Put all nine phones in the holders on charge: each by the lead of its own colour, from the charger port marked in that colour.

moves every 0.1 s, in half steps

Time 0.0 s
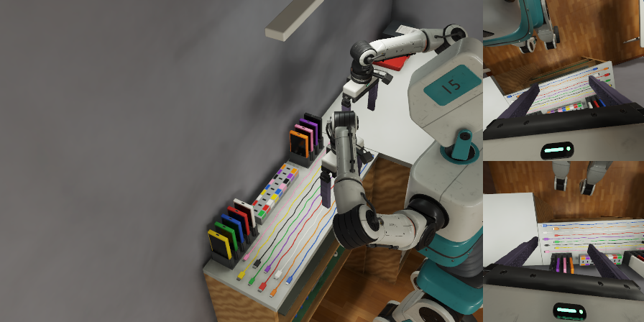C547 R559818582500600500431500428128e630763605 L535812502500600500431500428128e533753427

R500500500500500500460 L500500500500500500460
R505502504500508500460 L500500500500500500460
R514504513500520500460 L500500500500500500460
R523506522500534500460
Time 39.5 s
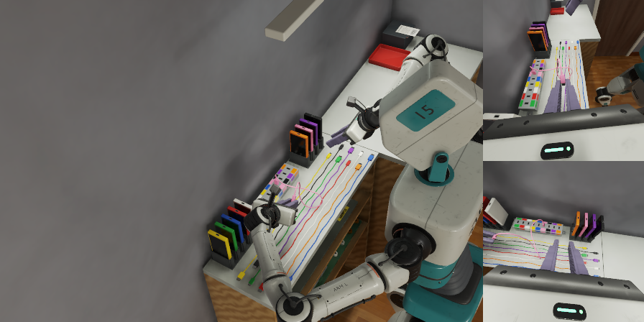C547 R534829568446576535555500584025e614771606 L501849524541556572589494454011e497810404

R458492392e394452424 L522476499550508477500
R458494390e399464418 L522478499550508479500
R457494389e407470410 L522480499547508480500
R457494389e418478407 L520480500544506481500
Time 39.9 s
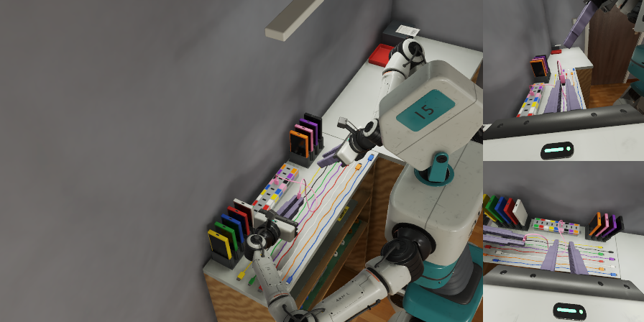C547 R525827544446576536555500584025e591762588 L506844524552520583585497448011e501821399

R458494390e428484403 L515484500534504485500
R458496397 L511490501522504490500
R455512426 L504494500511502496500
R453532463
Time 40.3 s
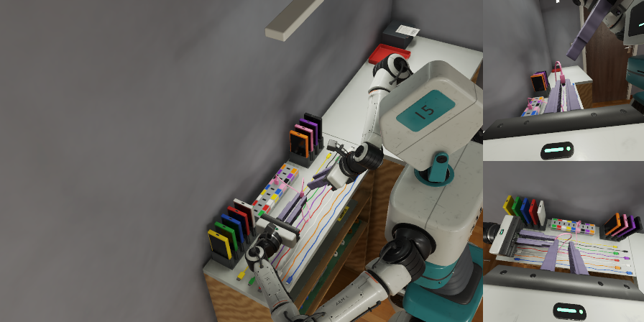C547 R515827523446576536555499583025e577760568 L508842523555500584584500445011e502827400

R460538492 L502500501500500500500
R470536508 L502500501
R478532514
R481528513
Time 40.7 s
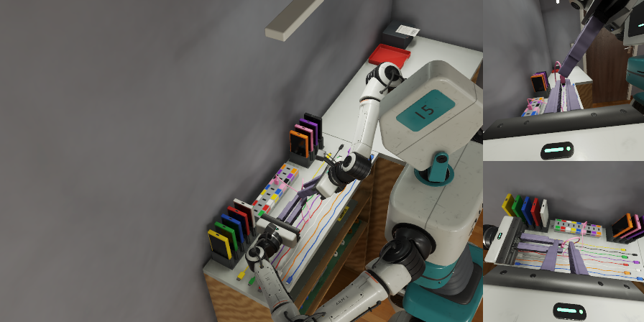C547 R508835523446576535555500584025e573765567 L508842524555500584584500445011e502827400

R487516509500500500500
R496504503500500500475
hold
hold
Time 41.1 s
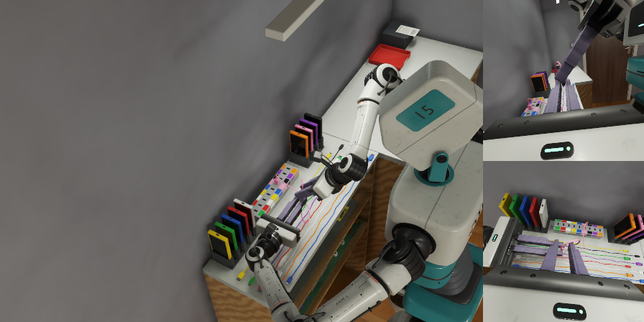C547 R507837524446576535555500584025e572766567 L508842524555500584584500445011e502827400

hold
hold
hold
R501502503
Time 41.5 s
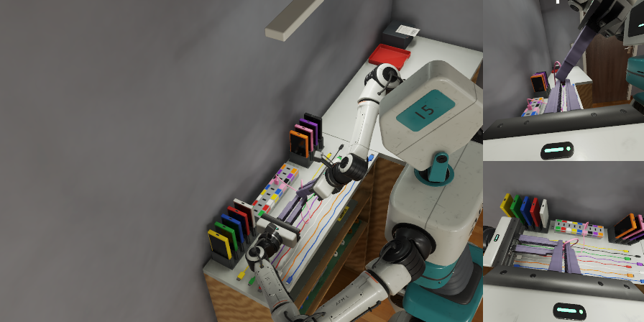C547 R506837524446576535555500584006e572766567 L509841524555500584584500445011e502827400

R501502503501500498500
hold
hold
L498500499500500500513
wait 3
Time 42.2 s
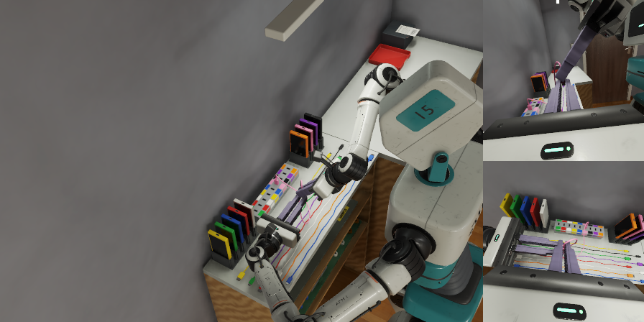C547 R507837524446577535555500584006e572766567 L509842524555500584584500445018e502827400

hold
hold
L492500485
L477500460
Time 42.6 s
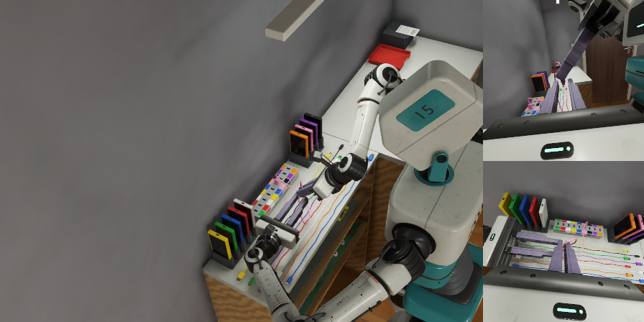C547 R507837525446577535555500584006e572766567 L507841521555500584584500445024e502827399

R508498512 L462498440492496503500
R519494535 L458494434479490508500
R534488564 L464488439465484514500
R545486587 L470486446455480516500
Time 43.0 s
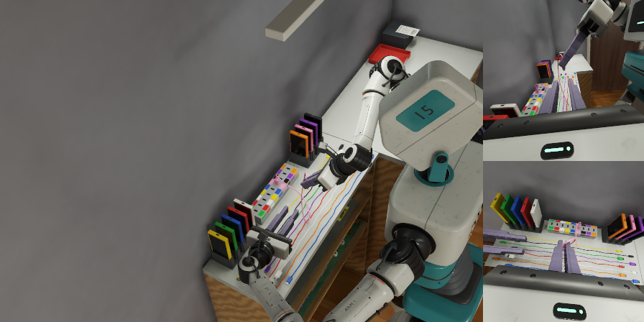C547 R512836534446576535554500584006e577765575 L498840508546521586589497454024e507818389

R553484600e577492586 L473484450452478517500
R554484602e586496584 L472484452451478519500
R555484600e593504581 L472486452450476518500
R555484600e601514578 L471486453450476518500
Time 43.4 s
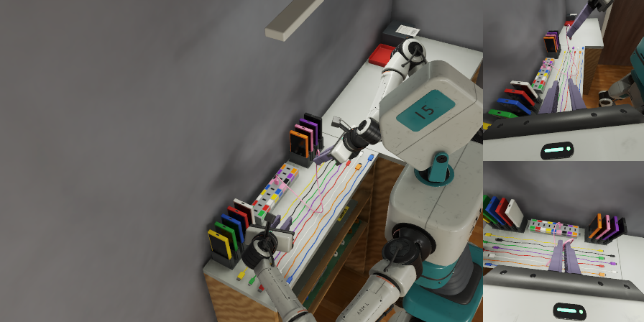C547 R524832556446576535554500584006e596765594 L492836497525557578596496471024e514808381

R554484602e608522570 L471486453450476517500
R554484602e614530562 L472488456453478516500
R546486605e612540552 L477490463463482514500
R531490609e602548541 L484492473473486510500
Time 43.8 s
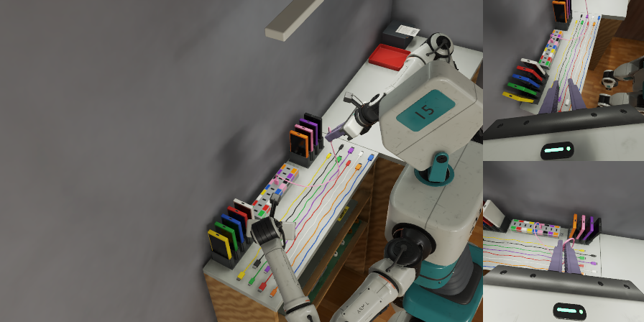C547 R535829579446577535554500584006e621772608 L487834488507580560599501487024e511806383

R505494608e575546528 L490496484484492506500
R475500601e538538518 L495498496492496503500
R461504583e512520508
R466504559e500512504 L500502500
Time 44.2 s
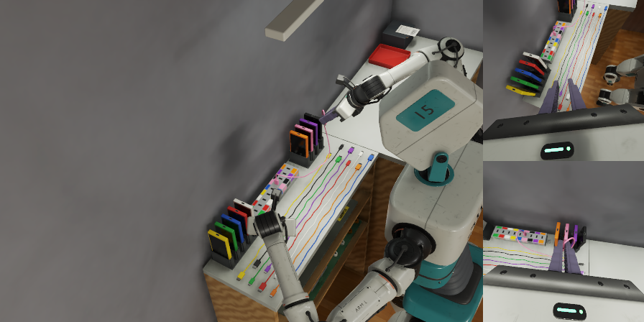C547 R530829599447577535555500584006e632780612 L486833487503583555599503490024e510805385

R479500535
R491498514
R496498503
hold
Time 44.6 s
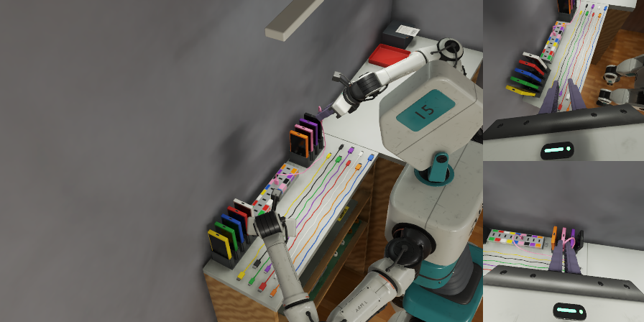C547 R528829602446577535555500584006e631781613 L486833487503583555599503490024e510805385

hold
hold
hold
hold
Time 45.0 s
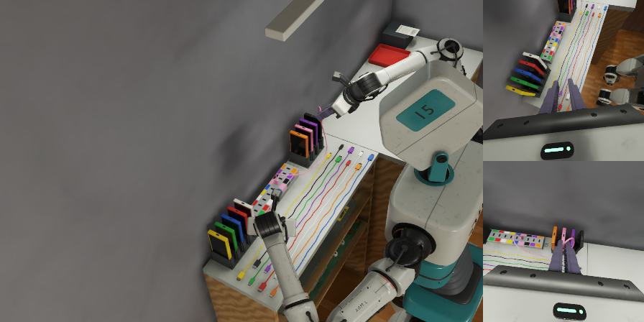C547 R528829602446577535555500584006e631781613 L486833487503583555599503490024e510805385

hold
hold
hold
R496502503
R475506515
